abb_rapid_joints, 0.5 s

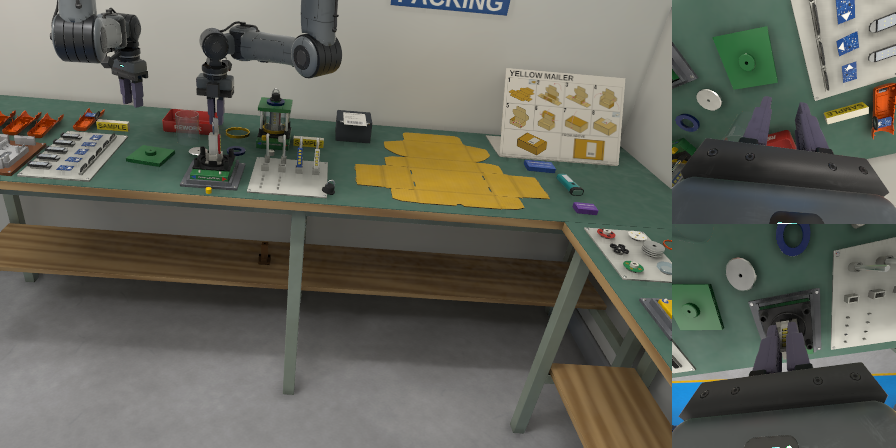R joints -4 7 -45 97 -65 -88 -71, 217 8 947, 1 0 -100, 0 -100 0, 13. L joints -22 -2 8 109 -15 -87 -23, 301 267 950, 0 0 -100, 50 87 0, 34. Torso joints 690. Base. Camera -1240 -282 1501, 86 -5 -51, 0 -100 9
T_ROB_R: MoveAbsJ [-3.8,6.9,-44.6,96.8,-64.5,-87.7,-70.8], vmax, fine, tool0;
T_ROB_R: g_MoveTo 12.8;
T_ROB_L: MoveAbsJ [-21.7,-2.2,7.6,109.1,-14.8,-87.2,-23.0], vmax, fine, tool0;
T_ROB_L: g_MoveTo 33.9;
Set_torso [690.3];
Set_base [0.0,0.0,0.0];

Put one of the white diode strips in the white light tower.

T_ROB_R: MoveAbsJ [-2.6,10.0,-50.3,97.4,-61.8,-85.3,-67.6], vmax, fine, tool0;
T_ROB_R: g_MoveTo 0.0;
